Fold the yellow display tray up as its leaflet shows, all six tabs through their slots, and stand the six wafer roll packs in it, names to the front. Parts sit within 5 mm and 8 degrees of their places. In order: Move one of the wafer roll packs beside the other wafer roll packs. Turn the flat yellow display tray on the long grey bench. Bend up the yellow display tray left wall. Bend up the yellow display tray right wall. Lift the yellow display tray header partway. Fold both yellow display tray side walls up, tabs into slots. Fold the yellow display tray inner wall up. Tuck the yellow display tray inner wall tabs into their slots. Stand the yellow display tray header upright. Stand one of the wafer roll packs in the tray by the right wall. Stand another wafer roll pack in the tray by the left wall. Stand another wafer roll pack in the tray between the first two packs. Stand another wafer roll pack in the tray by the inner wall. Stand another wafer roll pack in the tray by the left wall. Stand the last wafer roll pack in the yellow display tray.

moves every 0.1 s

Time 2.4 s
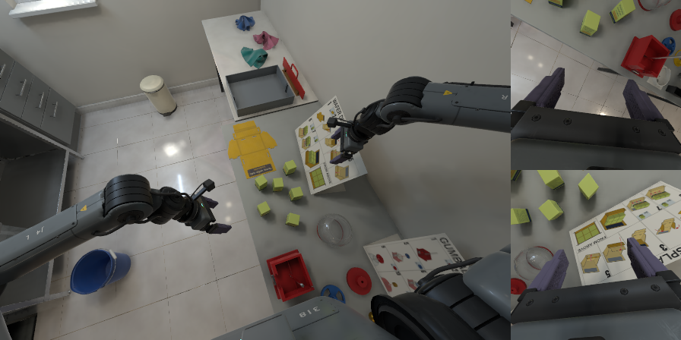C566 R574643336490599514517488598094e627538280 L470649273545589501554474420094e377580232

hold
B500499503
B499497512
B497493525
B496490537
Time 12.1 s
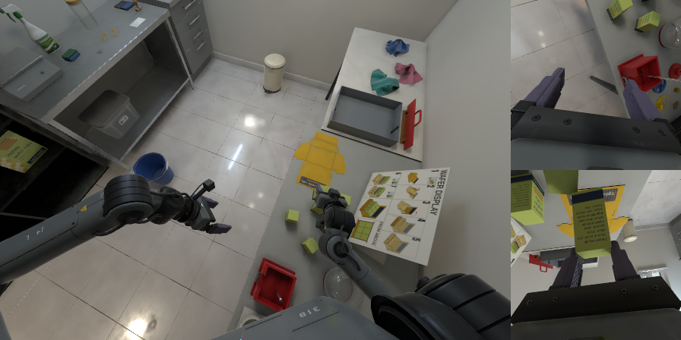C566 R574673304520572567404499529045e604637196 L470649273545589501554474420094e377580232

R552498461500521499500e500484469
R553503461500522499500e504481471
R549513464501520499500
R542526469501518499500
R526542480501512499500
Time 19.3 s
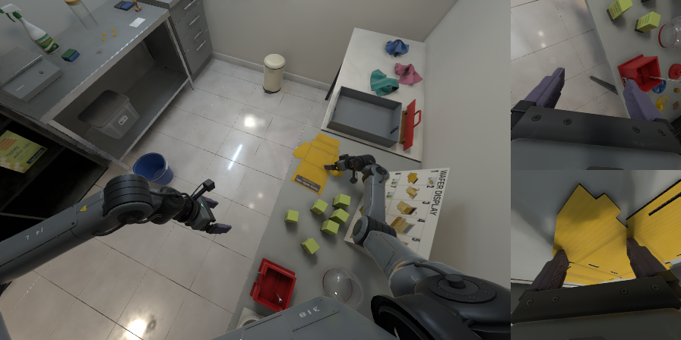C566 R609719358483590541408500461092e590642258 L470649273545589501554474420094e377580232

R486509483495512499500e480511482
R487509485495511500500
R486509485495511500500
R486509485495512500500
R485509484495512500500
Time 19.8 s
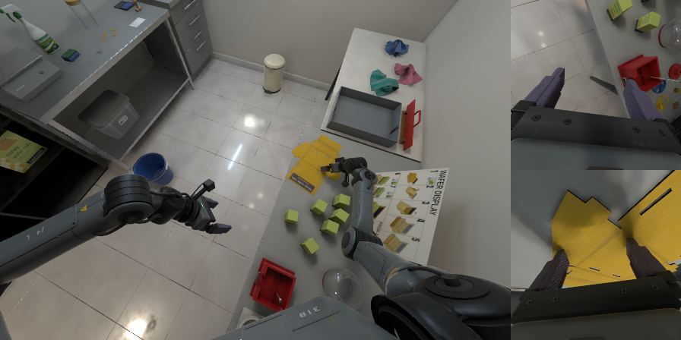C566 R604719353492592538402500480092e581647250 L470649273545589501554474420094e377580232

R485509485495511500500
R485509486495511500500
R486509486495512500500
R485509487495511501500
R485509487495511501500
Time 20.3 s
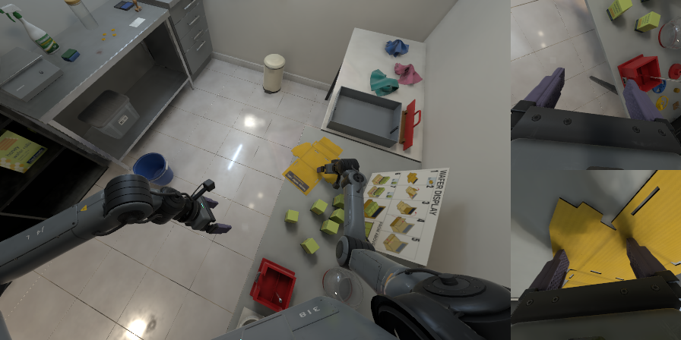C566 R599720348501595532400500503092e577649244 L470649273545589501554474420094e377580232

R485509487495512501500
R484509487495512501500
R484509487495512501500
R484509487495511502500
R484509488495511501500
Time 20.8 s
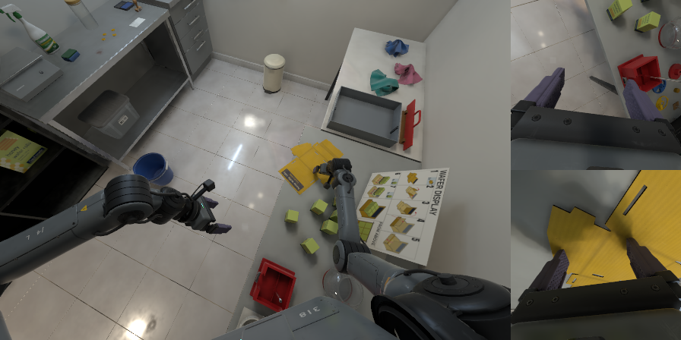C566 R593720344506596526403500522092e574650242 L470649273545589501554474420094e377580232

R484509488495512502500
R484509488495512502500
R484509489495511502500
R484509490495511502500
R483509490496511502500
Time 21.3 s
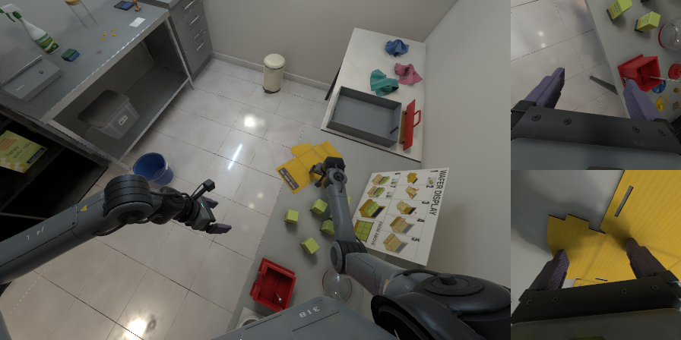C566 R588720341508598518409500542092e572650242 L470649273545589501554474420094e377580232

R484508491498511501500
R485508491498510500500
R488508492499508501500
R489508493499506501500
R491508494499504500500
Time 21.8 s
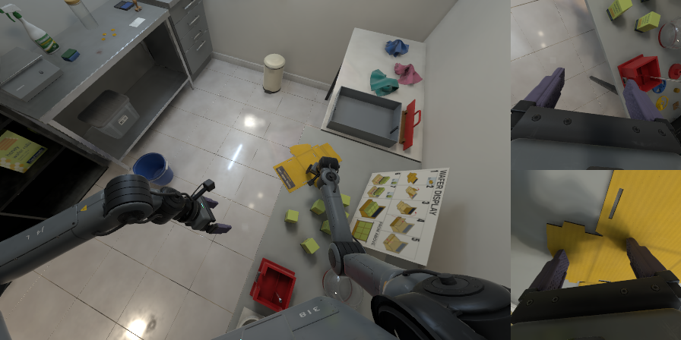C566 R582720339510598514418500558092e571650242 L470649273545589501554474420094e377580232

hold
R495508495
hold
hold
R498505497
R500502499499500500500
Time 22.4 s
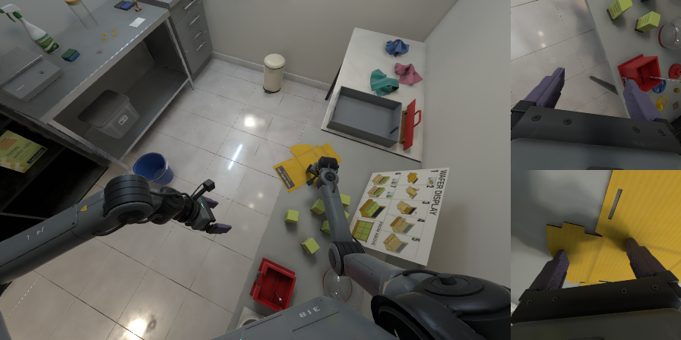C566 R582720339510599514419500559091e571650242 L470649273545589501554474420094e377580232

R500499499500500500500
R500497499500499500500
R499496498499493500500
R499496495497487500500
R497498490495480500500
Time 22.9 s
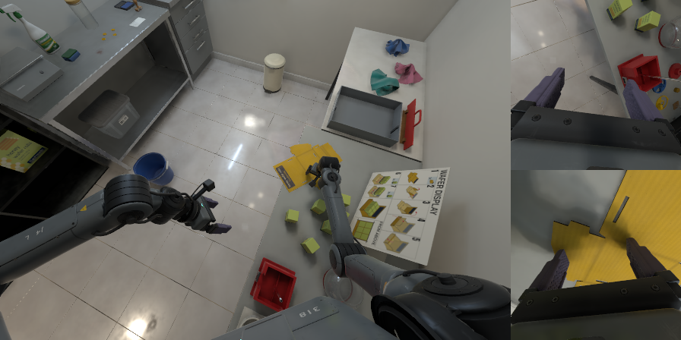C566 R581719337508599512412502547092e572650241 L470649273545589501554474420094e377580232

R496500488494473500500
R495501486493470500500
R495501485492469500500
R496501485492469500500
R497501486493470500500
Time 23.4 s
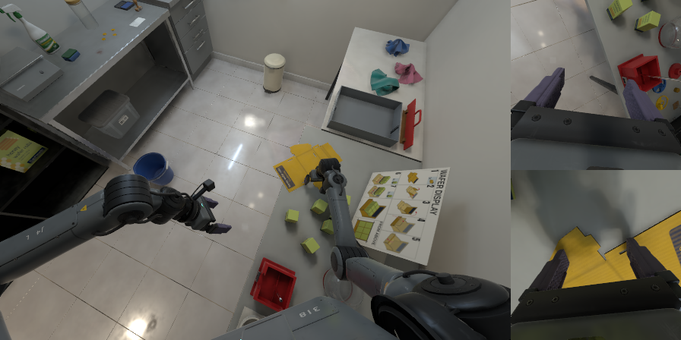C566 R579719329505600502401505490092e573650239 L470649273545589501554474420094e377580232

R497501489494476500500
R498500492496483500500
R499500496498491501500
R500500498499497501500
R499500500
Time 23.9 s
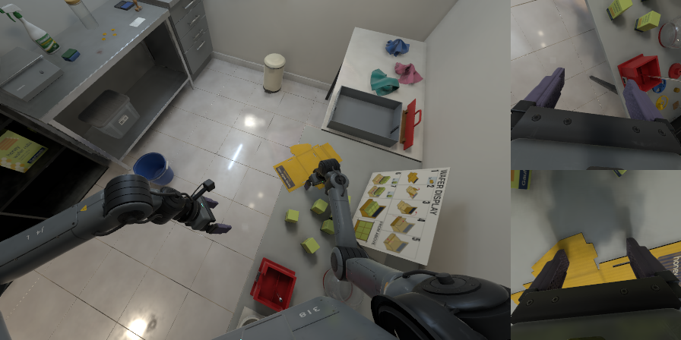C566 R578719326504600498405503468092e572651238 L470649273545589501554474420094e377580232

hold
hold
hold
R500503501
R499506501
R499507500
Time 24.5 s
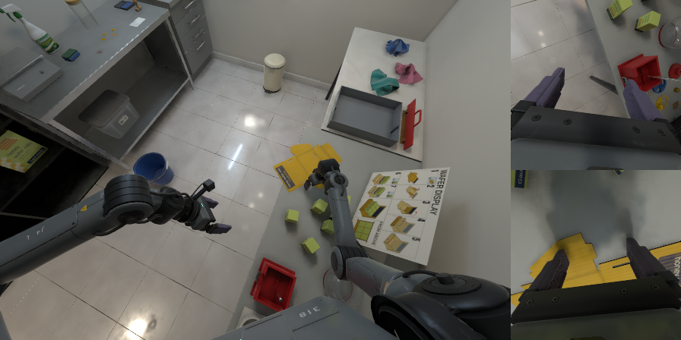C566 R578720326504600498405503468092e573650239 L470649273545589501554474420094e377580232

R500506499499500500500
R500505498
R500506497
R497507496499502501500
R494507496499503501500
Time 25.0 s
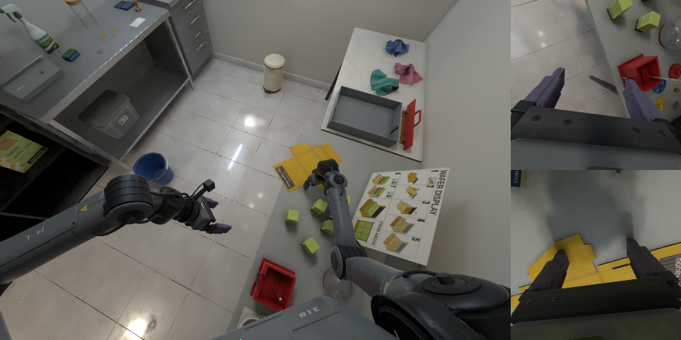C566 R578721326504600497405503468092e572650239 L470649273545589501554474420094e377580232

R490507495499505501500
R487507495498508501500
R483507495498510500500
R479507497499511501500
R475507499500512501500
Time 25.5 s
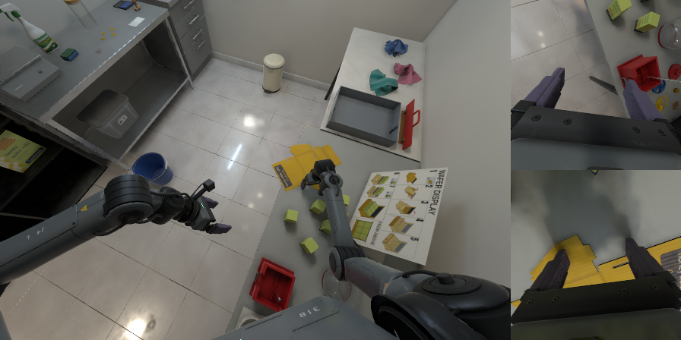C566 R574721325503600496401503483092e570651238 L470650273545589501554474420094e377580232

R474507500500513501500
R481507499499513501500
R475507502500513501500
R477507502500513501500
R479507503499513501500
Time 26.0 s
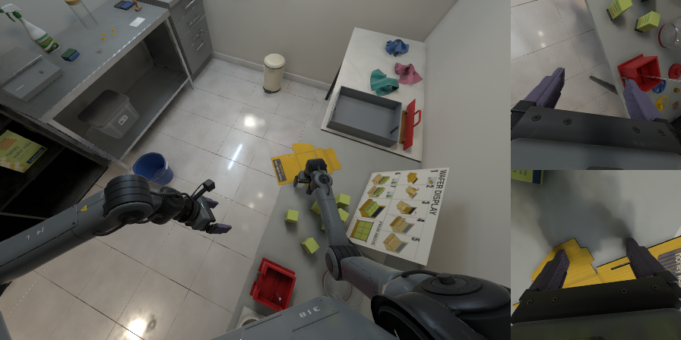C566 R564721326503600496400503506090e568651239 L470650273545589501554474420094e377580232

R479507504500513501500
R478507505500513501500
R481507505500513501500
R477507509501514501500
R480507507500514501500
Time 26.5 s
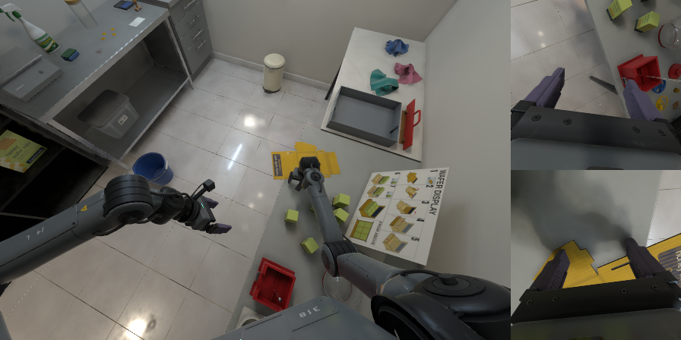C566 R556721329501600496404503529092e565650243 L470650273545589501554474420094e377580232

R482507507499513501500
R484507506500512501500
R482507510501513500500
R486507507500511501500
R488507507500509501500
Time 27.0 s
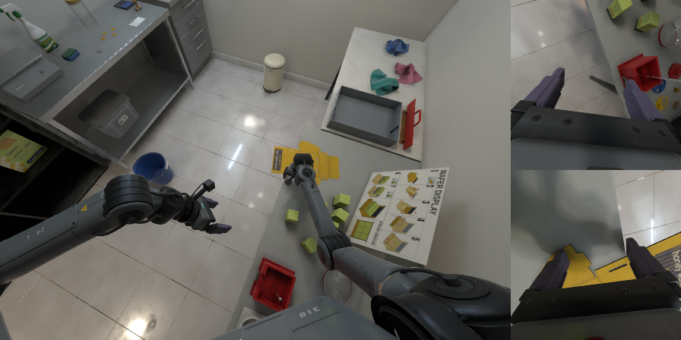C566 R550721333501600495413503549092e562649248 L470649273545589501554474420094e377580232

R491506505500507501500
R493506502500505501500
hold
hold
hold
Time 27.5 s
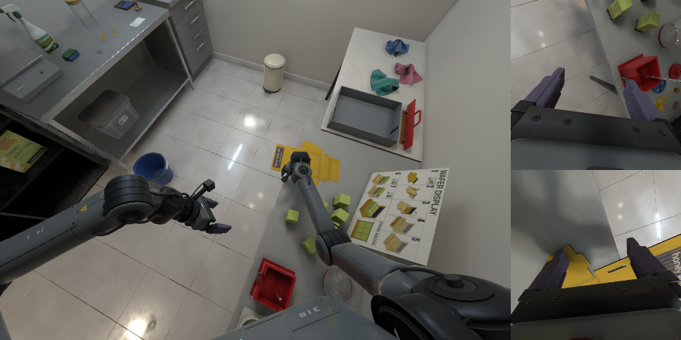C566 R548721335502600495417505555093e561648250 L470649273545589501554474420094e377580232

R496506498500502502500
R494507498500504502500
R492506499500506502500
R489506500500508503500
R487506501500511503500
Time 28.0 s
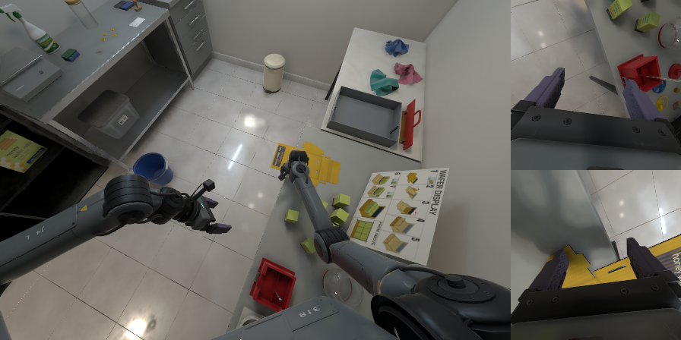C566 R546721336502600494423505564093e560647252 L470649273545589501554474420094e377580232

R486506501501512503500
R486506502501513503500
R486506503500513503500
R486506504500513502500
R487506504501513502500
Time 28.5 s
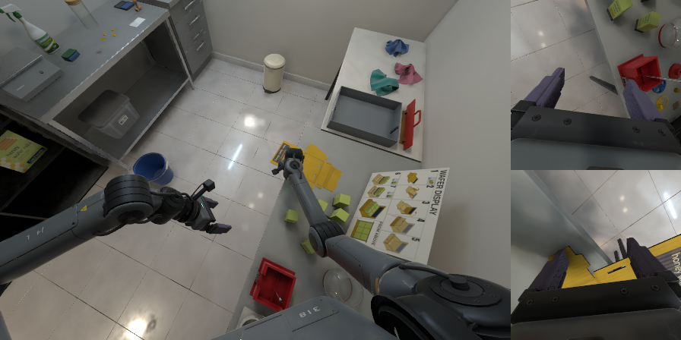C566 R541721339501600494440506580093e556646256 L470649273545589501554474420094e377580232

R489506503502512503500
R490506502501510503500
R491506502501508502500
R492506501501506502500
hold
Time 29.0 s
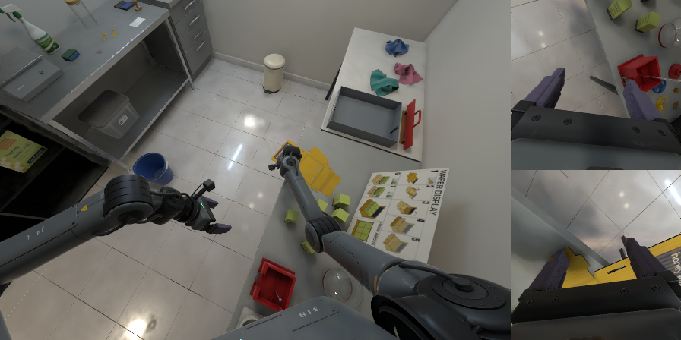C566 R539721341500600494451505587093e552644260 L470649273545589501554474420094e377580232

hold
R496506498
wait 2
R498504498501500501500
R500501499500500500500
R500493499
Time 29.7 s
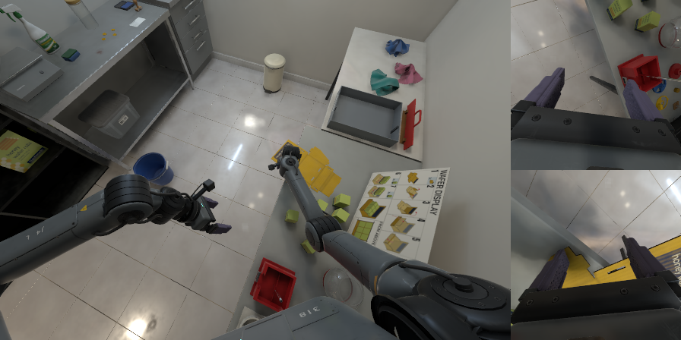C566 R539721341501600493451507587092e553643260 L470649273545589501554474420094e377580232

R500485498501498501500
R506487496501488501500
R513494493501478501500
R517497491501473501500
R516497491501472502500
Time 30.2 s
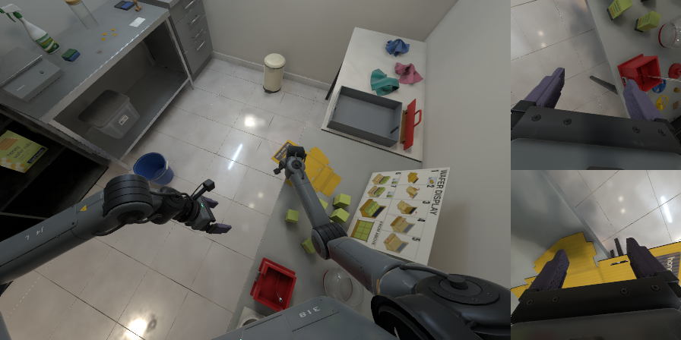C566 R542716339501600495433505574092e559647254 L470649273545589501554474420094e377580232

R515496492501472501500
R516496492501472501500
R517497492501472501500
R516497492501472500500
R516497492501472500500
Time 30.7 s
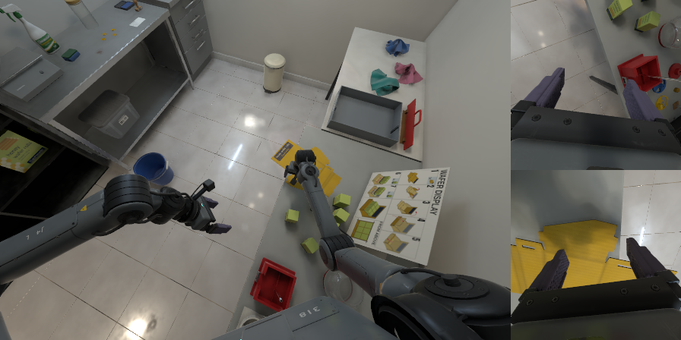C566 R552714334502600498403502523092e565649246 L470649273545589501554474420094e377580232

R516496492501473500500
R516496492501473500500
R516497492500472500500
R516497492500472499500
R516497492501472499500
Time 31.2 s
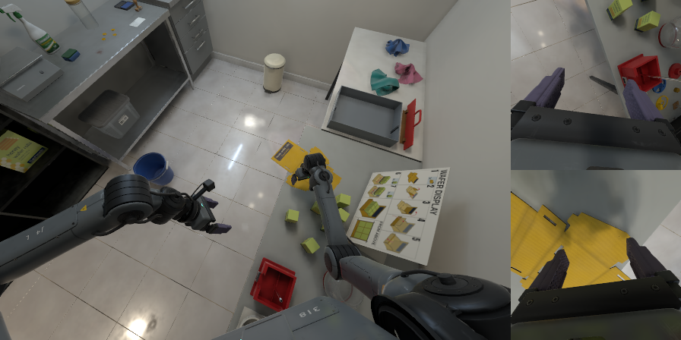C566 R561712329503600501405503470092e568651239 L470649273545589501554474420094e377580232

R516497491501472499500
R516496491500472499500
R516496492500473499500
R514497493500475499500
R509498495500484499500
